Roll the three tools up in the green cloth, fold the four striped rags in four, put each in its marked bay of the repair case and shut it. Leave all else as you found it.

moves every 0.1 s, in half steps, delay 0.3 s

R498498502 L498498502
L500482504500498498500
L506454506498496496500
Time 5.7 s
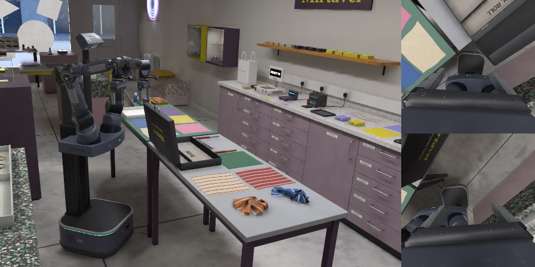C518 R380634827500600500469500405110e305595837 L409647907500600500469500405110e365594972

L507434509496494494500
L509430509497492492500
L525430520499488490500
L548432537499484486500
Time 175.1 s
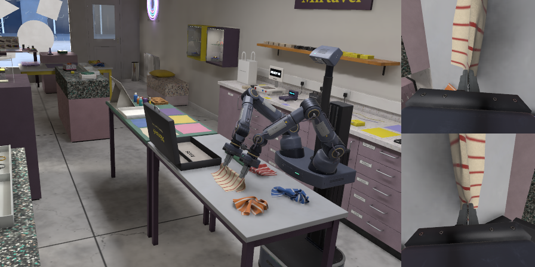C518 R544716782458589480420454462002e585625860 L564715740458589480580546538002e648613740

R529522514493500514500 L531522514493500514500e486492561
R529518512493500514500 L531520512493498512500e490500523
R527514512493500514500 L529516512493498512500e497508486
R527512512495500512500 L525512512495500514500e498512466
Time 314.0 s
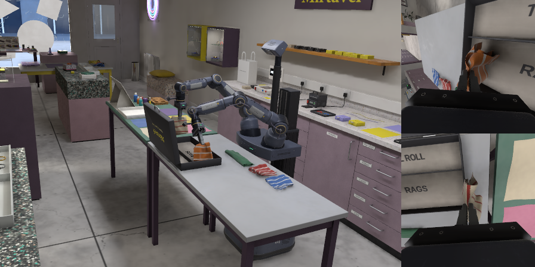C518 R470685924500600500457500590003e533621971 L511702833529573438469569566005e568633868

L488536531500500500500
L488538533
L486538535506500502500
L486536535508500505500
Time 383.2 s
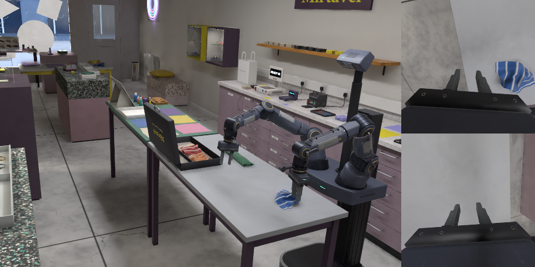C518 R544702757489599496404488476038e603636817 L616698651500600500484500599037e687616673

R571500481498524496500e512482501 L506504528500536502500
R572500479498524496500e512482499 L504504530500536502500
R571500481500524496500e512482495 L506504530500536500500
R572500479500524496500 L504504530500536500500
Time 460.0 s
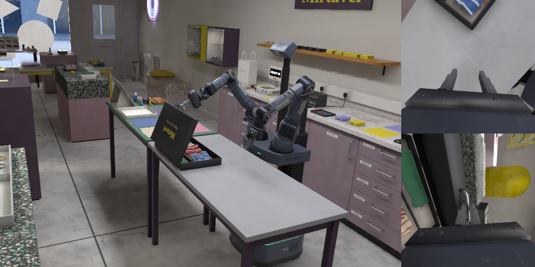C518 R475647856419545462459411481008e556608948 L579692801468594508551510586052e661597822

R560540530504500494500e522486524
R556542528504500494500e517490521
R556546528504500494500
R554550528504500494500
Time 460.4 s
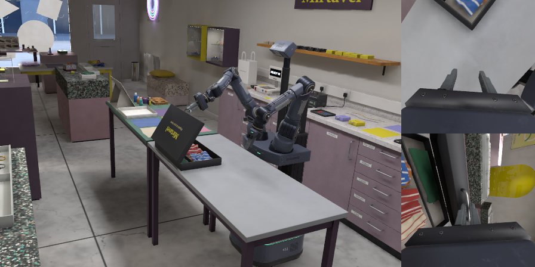C518 R487653861421549463455413479008e562604953 L579692801468594508551510586052e661597822

R552554526504500494500
R547554523504500494500
R545556523504500494500
R543560521503500492500
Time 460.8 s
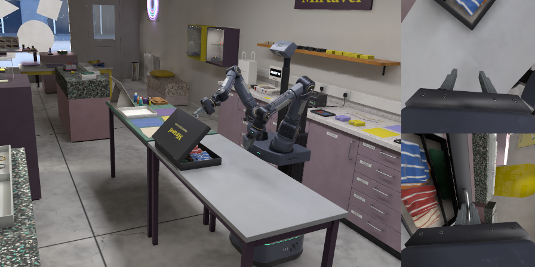C518 R498663867423553464452415478008e566602957 L579692801468594508551510586052e661597821

R539562521503500492500
R537564519502500494500
R535568518504500494500
R531568516504500494500
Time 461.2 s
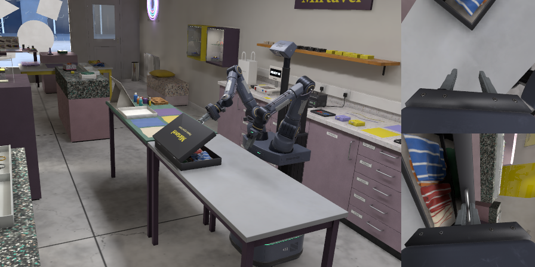C518 R508675871425557465449418476008e567602957 L579692801468594508551510586052e661597821

R527568514503500492500
R523566512502500494500
R517562509502500494500
R513554509502500494500e459532485
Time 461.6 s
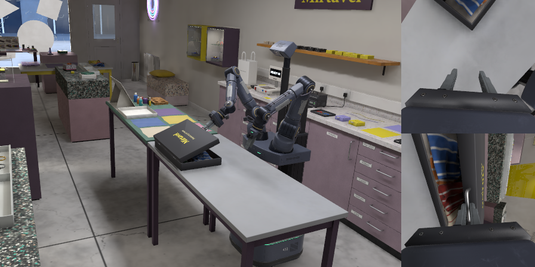C518 R515689875428561467445420474008e563604955 L579692801468594508551510586052e661597821

R512550507e461532487
R510544507500500496500
R508538505500500496500
R506530504500500496500
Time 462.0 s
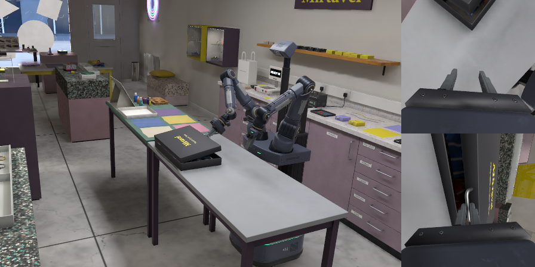C518 R518701876430564467443423473008e554610951 L579692801468594508551510586052e661597821

R506526504
R504522504
R504522504502500496500
R504524504
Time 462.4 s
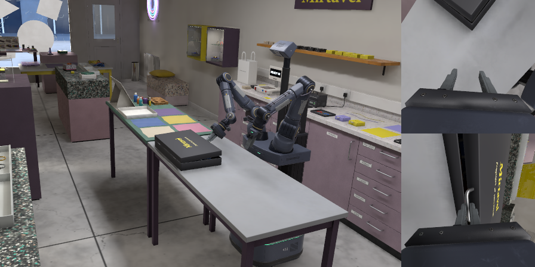C518 R520711877432565468441424472008e548615948 L579692801468594508551510586052e661597822

R504510502
R504510502500502496500
hold
hold
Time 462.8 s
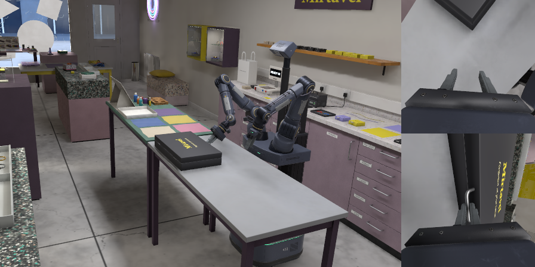C518 R520714877432566468441425471008e546618947 L579692801468594508551510586052e661597821

R504504502500500496509
R504500502
hold
hold
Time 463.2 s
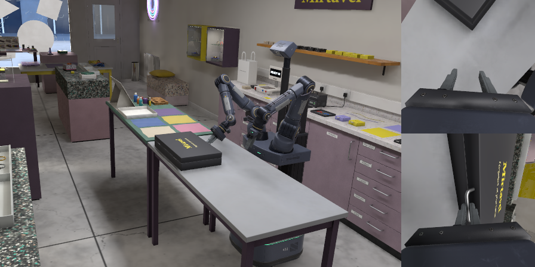C518 R520714877432566468441425471008e546618947 L579692801468594508551510586052e661597821

hold
R502498502
R504498502
R506494504
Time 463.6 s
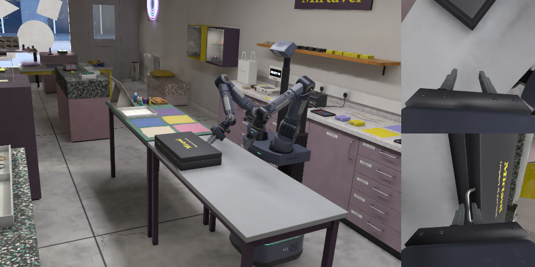C518 R520714877433567468440426471017e546617947 L579692801468594508551510586052e661597822

R510490505
R516486507
R521480509
R525474512
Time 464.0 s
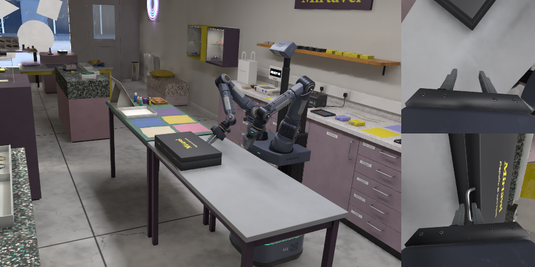C518 R521714878433567468439426471017e547617947 L579692801468594508551510586052e661597822

R527470514
R527470516
R519480509
R508492505
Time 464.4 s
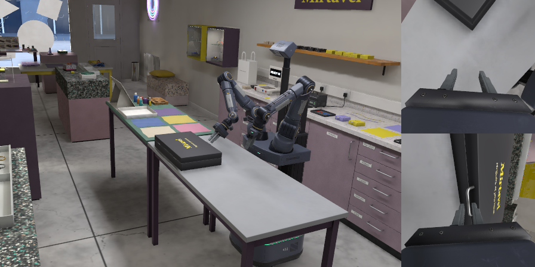C518 R525709879433567468439426471017e550613949 L579692801468594508551510586052e661597822

hold
hold
hold
R502498500
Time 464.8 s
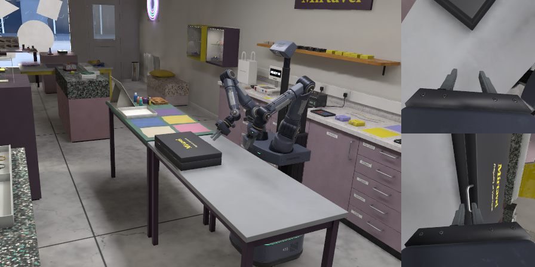C518 R528706881433567468439426471017e555609951 L579692801468594508551510586052e661597822

R506490506500502498540 L502498502500498500540
R511476517501504492540 L502498502500498500540
R518460529501506486540 L502498502500500500540
R523448540503508480540 L502500502500502500540
R525440544504510476540 L502500500500500500537
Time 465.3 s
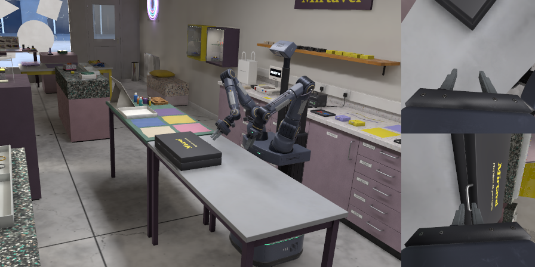C518 R529705882434568469438427472018e556609952 L579692801468594508550510586052e661597822

R525440544502510476540 L502498500
R525444540501510478540
R524450538501508480528
R520458529501506482500
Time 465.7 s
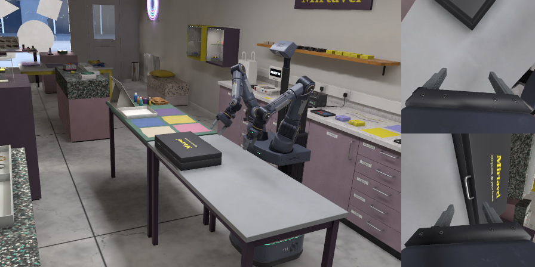C518 R533694890442578474426437475075e575599963 L579692801468595508550509586109e661597821

R516464525501506486500
R513478517501504490500
R507492509
hold
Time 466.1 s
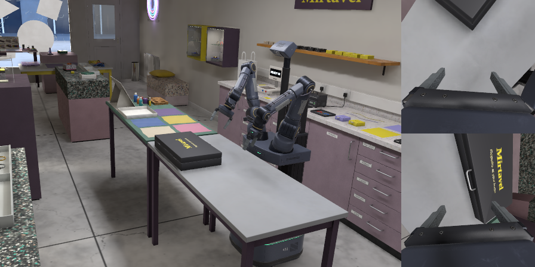C518 R537684897452585478417448479110e594595971 L579692801468595508550509586110e661597821

hold
R502498502
R502498502
hold
hold
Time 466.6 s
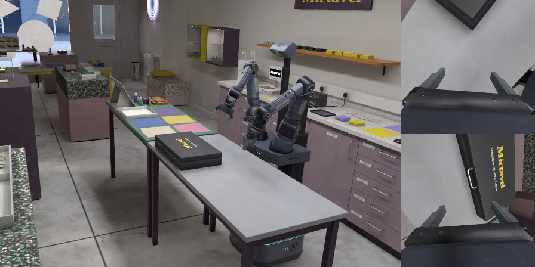C518 R539682898454586478416450480110e599595972 L579692801468595508550509586110e661597821

hold
hold
hold
hold
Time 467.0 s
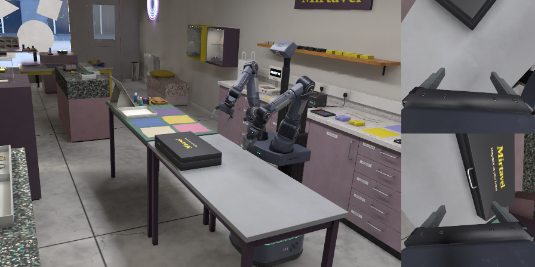C518 R539682898454586478416450480110e599595972 L579692801468595508550509586110e661597821

hold
hold
hold
hold
